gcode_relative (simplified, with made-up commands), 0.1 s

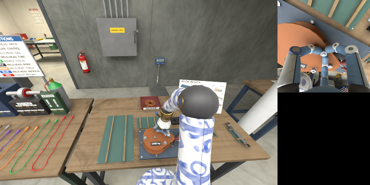R 451 -23 65, 1 0 -100, -3 -100 0, 15, tips 0 -15 132, 15 4 133, -11 12 133. Base. Camera 27 150 745, 80 0 -60, -1 -100 0

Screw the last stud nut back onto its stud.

G91 G1 X0.0 Y0.0 Z0.0 A0.0 B-0.1 C-2.7 S0.0
M100 (index) 0.0 1.2 -0.1
